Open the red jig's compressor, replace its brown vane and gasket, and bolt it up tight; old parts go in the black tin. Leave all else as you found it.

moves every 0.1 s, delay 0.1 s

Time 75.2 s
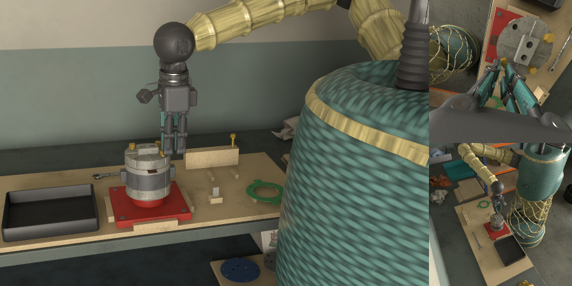C523 R478621522500600500472500596012e583535577

R500499496500521500510
R500499492500542500507e496486492
R499499490500549500500
R498500490500549500500
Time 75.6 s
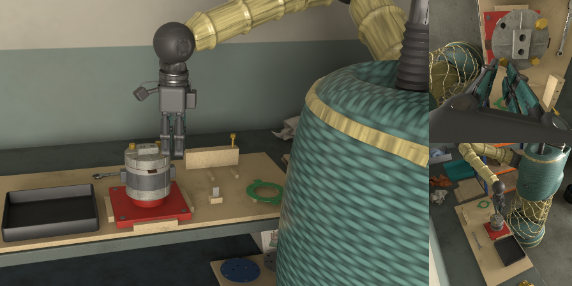C523 R478621520500600500512500599019e582532575

R496500491500550500500
R495500492499550500500
R493499493499551500500e490480486
R491499495500553500500e488479484
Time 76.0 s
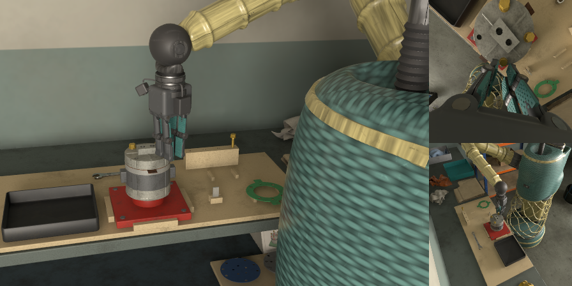C523 R477621516500600500577500564019e578523569

R490500497500554500500e488476480
R490500498500554500500e488475479
R491499499500546500488
R499499499500507500500
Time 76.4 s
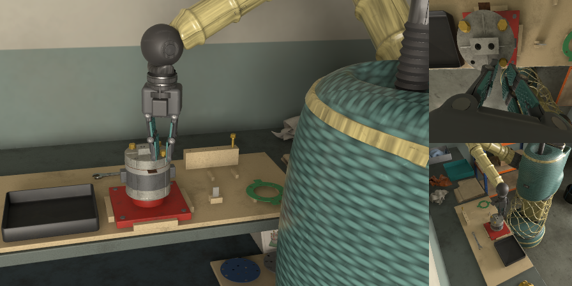C523 R472621515500600500599500488019e573513561

R507500500500466500500
R511500502500448501500
R511500504500446500500
R510500505500447500500
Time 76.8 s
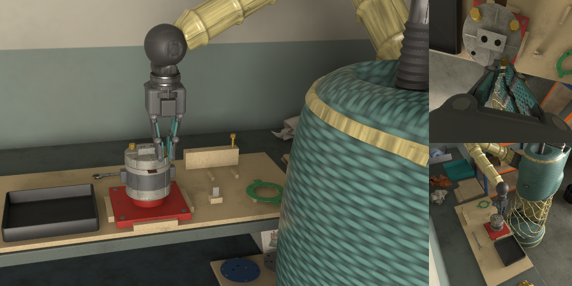C523 R475621515500600500594500534012e575516564

R508500507501447500500e513526519
R507500508501448500500e510526517
R505499509501449499500e509523515
R503499510501449499500
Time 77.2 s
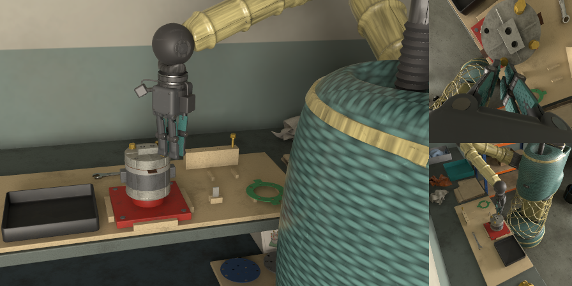C523 R478621518500600500542500591012e580527572

R501499510501450500500
R499499510501452500510
R499499504501481500507
R500500496501521500500
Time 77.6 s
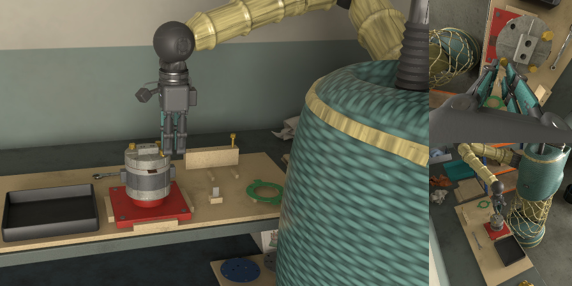C523 R478621522500600500473500596022e583535577

R500500490500544500500e496485492
R499499489500550500500e495483490
R497500491500551500500
R495500491500551500500
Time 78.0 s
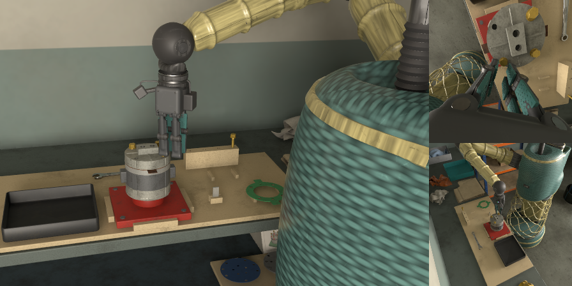C523 R478621519500600500536500593019e581530574

R494499491500551500500
R493499493500551500500
R491500496499552500500e489479484
R490500497499554500500e489479483
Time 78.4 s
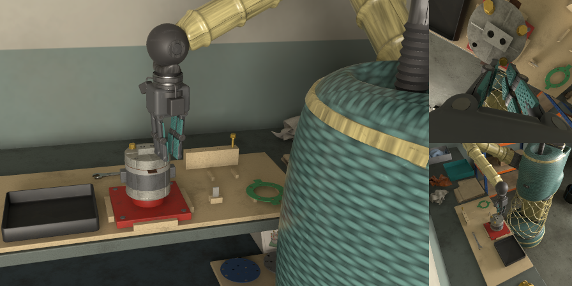C523 R475621515501600500591499541019e577519566

R490500499500555500500e488476479
R494499500500534500488
R502499499500491500500
R508500501500458501500
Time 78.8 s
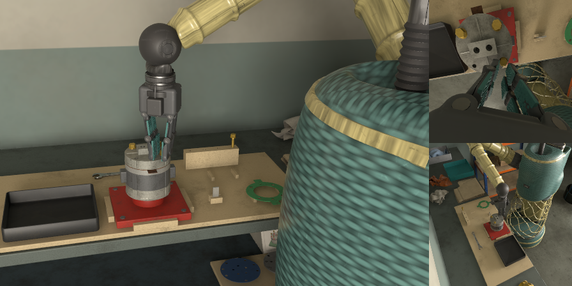C523 R472621515501600500599499484013e572511559

R511500503500447501500
R511500505501446500500
R509500507501446500500
R508500508501447500500e511526518
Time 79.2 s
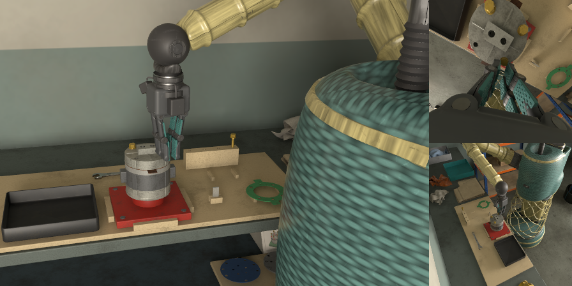C523 R476621516500600500581500558012e577520567

R506500509501449500500e509525516
R504500510501450499500e508523514
R502500510501450500500
R500500510501450500500
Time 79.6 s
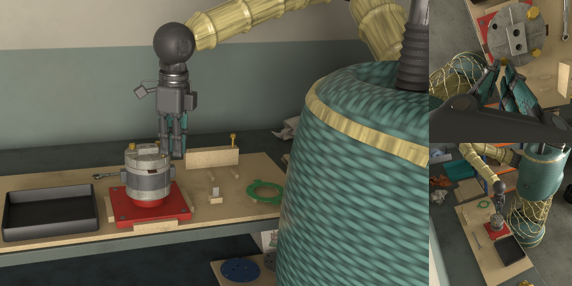C523 R479621519500600499518501598012e581530574

R499500508501459500500
R498500504501479500500
R499500501
hold
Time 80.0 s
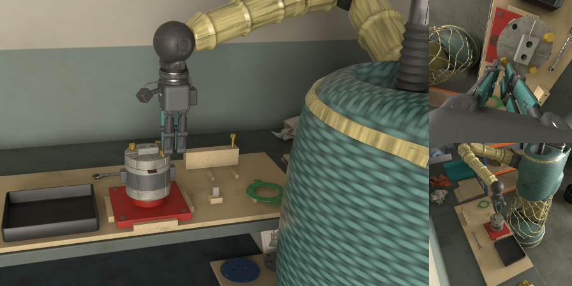C523 R478621522501600500472501596012e583536577

hold
R500500496501520501510
R500500492500541500507e497485493
R499500490500549500500e494483491
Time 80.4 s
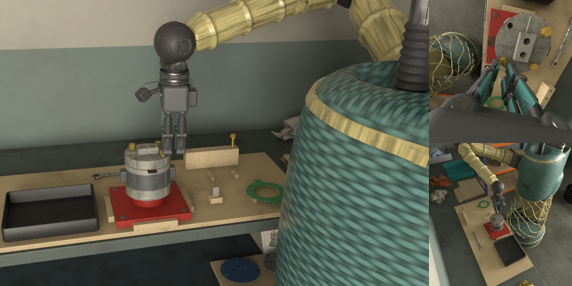C523 R479621521500600500493500600022e583535576

R497500490500549500500
R496499491500550500500
R494499492499551500500
R493499493499552500500
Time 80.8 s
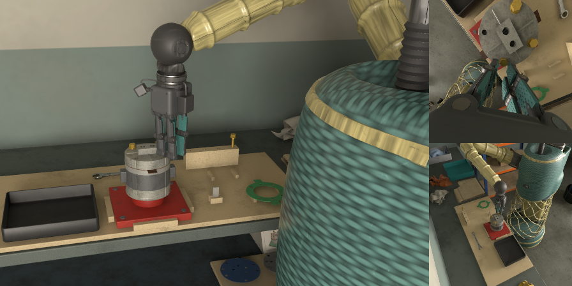C523 R477621517500600500564500577019e579526571

R492500495500552500500
R491500497500553500500e488478482
R490499498500554500500e488479481
R491499500500546500488
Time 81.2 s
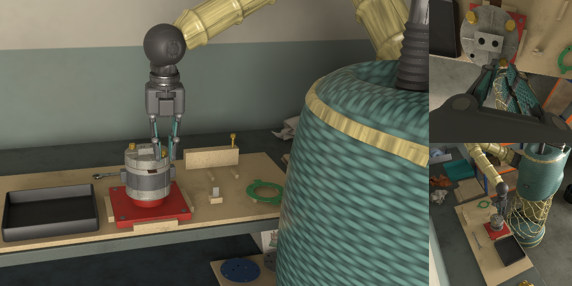C523 R474621515500600500600500507019e575516564

R498499500500507500500
R507499499500466500500
R511500501500448501500
R511499503500446500500
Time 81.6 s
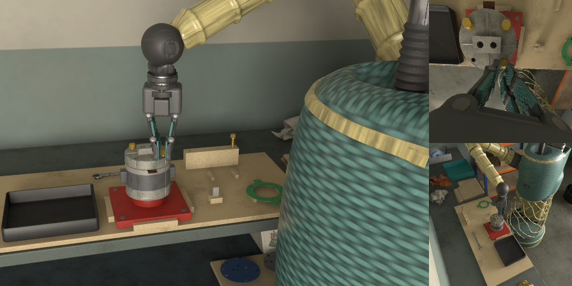C523 R474621515500600500599500514012e574514562

R510499505501447499500
R509500506501447500500e512526519
R507499508501448500500e511526518
R505499509501449499500
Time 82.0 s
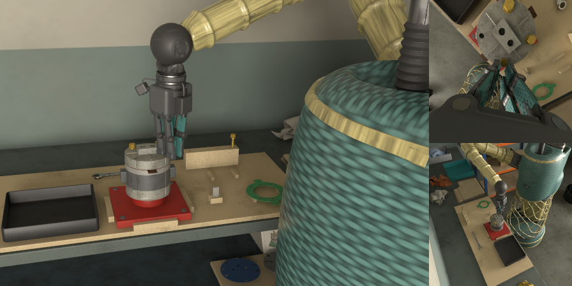C523 R477621517499600500558500582012e579525571

R503499509501450499500
R501499510501450500500
R500499509501452500510
R500499504501481500507
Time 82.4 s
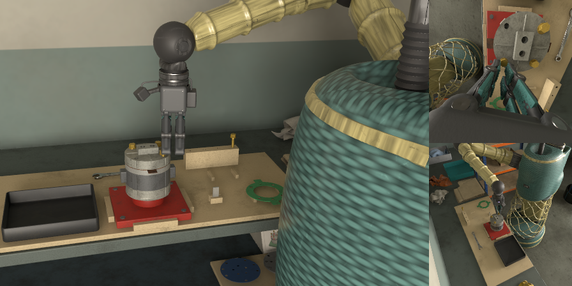C523 R478621521500600499485501599012e582534576

R501500496501521500500e498494497
R500500490500544500500
R498500489500550500500
R497500490500551500500
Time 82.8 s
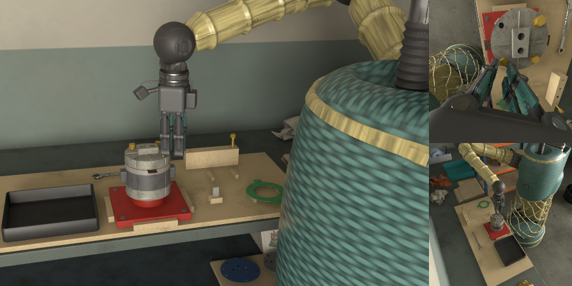C523 R478621519500600500517500598019e582533576

R495499492500551500500
R494499492499551500500
R492499494499552500500e490480485
R491500495499552500500e489480484
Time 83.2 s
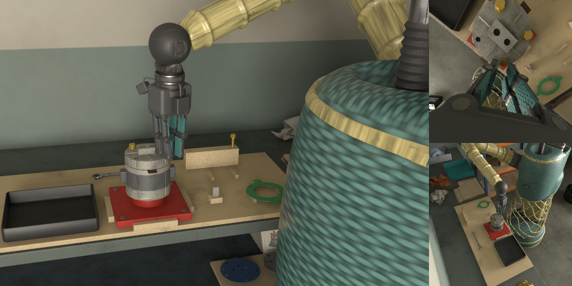C523 R476620516500600500582500558019e578523569

R490500497500553500500e488477481
R490499499500555500500e488475479
R494499500500535500488e493485487
R502499499500491500500
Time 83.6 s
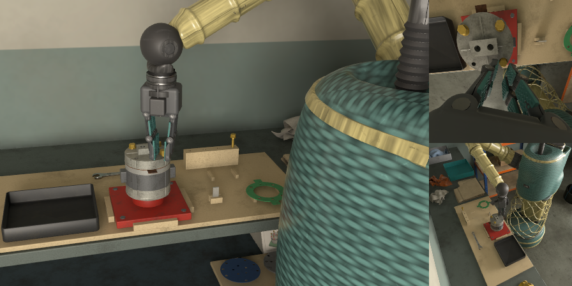C523 R472620515500600500599500483019e573513561

R508500500500458500500
R511500502500446500500
R511500504501445500500
R509500506501446500500
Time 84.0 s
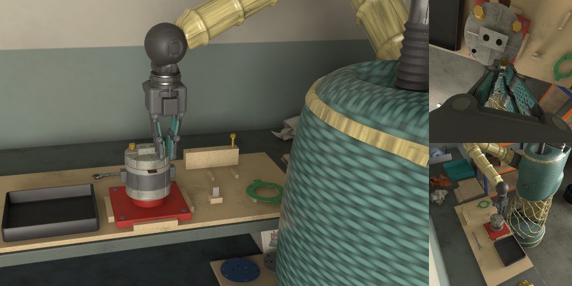C523 R475620515500600500591500541012e575518565

R508500508500448500500e512526518
R506500509500450499500e510526517
R504500509501450499500
R502500509501450500500
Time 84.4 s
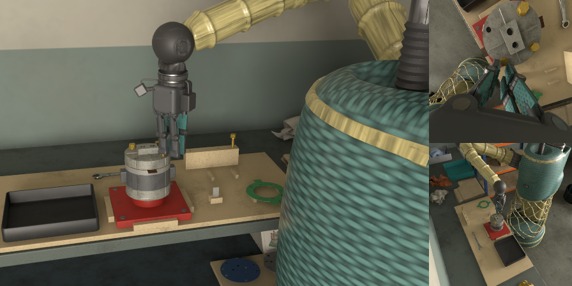C523 R478620518500600500535500594012e581529573

R500500509501451500500
R499499508501461500500
R499498504500480500500
R500497501
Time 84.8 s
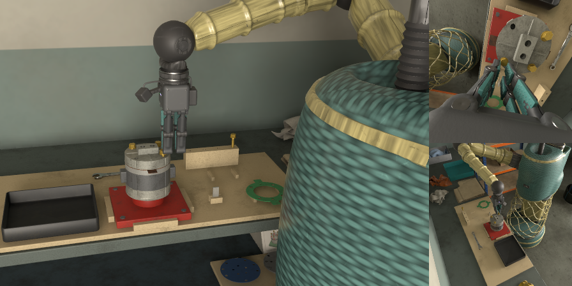C523 R478620522500600500473500596012e583536577

R500498500
hold
hold
R500493499
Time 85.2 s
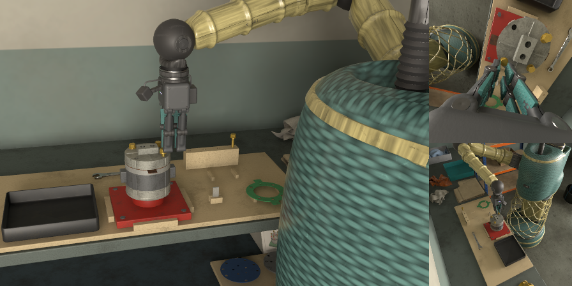C523 R478620522500600500471500596012e583536577

R500486499
R500477500e505493497
R500469500e506491496
R500460500e507486494
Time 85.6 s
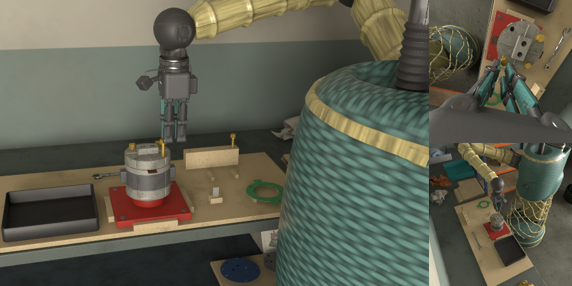C523 R478612522500600500472500596012e584534577

R501456502501499500500e509484493
R508460516501493500500
R515470532500487500500
R521483545500482500500
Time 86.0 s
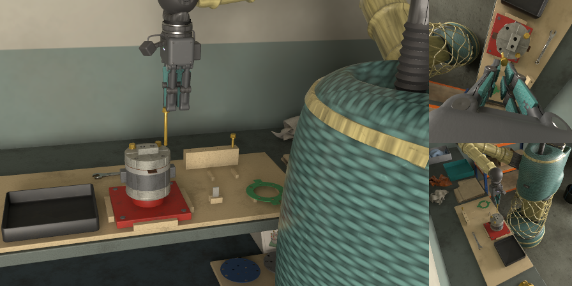C523 R480594527500600501464499593012e590529575

R523494551500479499500
R524500551501478499500
R524501551501478500500
R524501551501478500500e531524507
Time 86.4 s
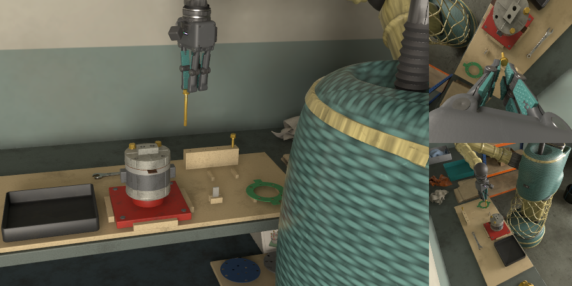C523 R490591549500600500437500578012e606537579

R524501552501478499500e529523506
R524503553501478499500e527520504
R523505551501477500500e525520503
R523513549501474500500
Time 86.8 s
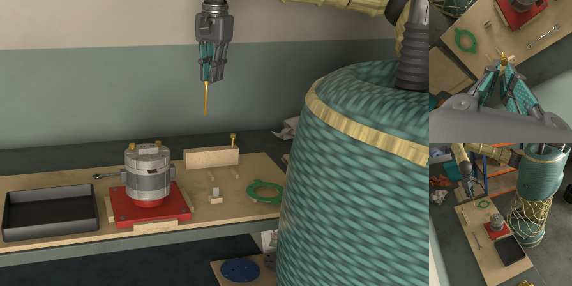C523 R500592573500600499415500553012e619547582

R521523546501473500500
R517535539501482500500
R512544529501493500500
R507547517
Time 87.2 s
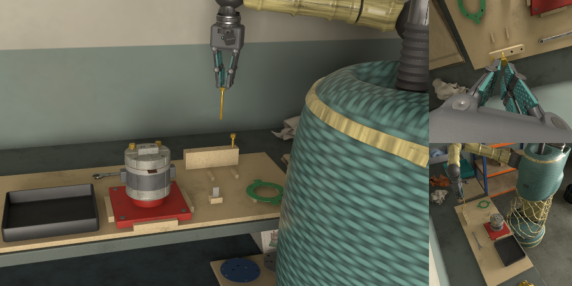C523 R508604592499600499403500524012e628556583

R503544507
R501535502
R500525500501500500500
R499513499
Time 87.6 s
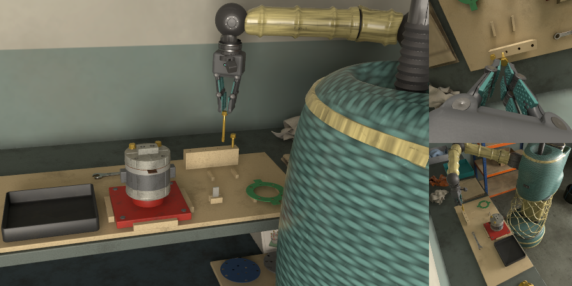C523 R510621595500600500403500524012e631563585

Re500504501
hold
hold
hold
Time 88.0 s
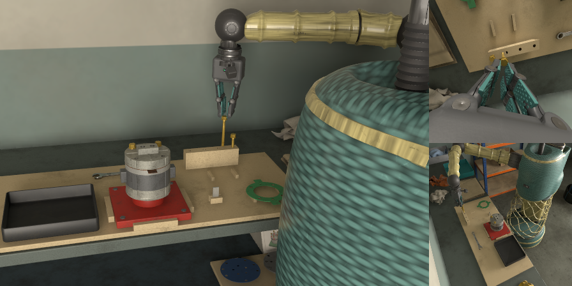C523 R510624595499600500403499523012e631565585

R498500499
R495501499
R494501499
R494501499
